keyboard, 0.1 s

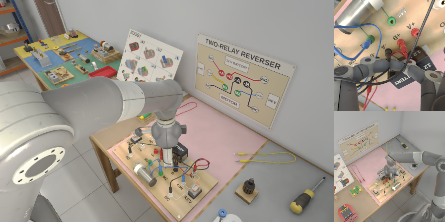R -18 641 483, 1 100 0, -2 0 100, 0, tips 0 -13 155, 30 109 168, 0 9 159, -30 109 168. Base. Camera 1553, -2 66 75, 100 3 0

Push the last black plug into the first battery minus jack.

> d1 q2 thumb 0 1 -1 index 0 -1 0 middle 0 -2 -1 ring 0 -1 0
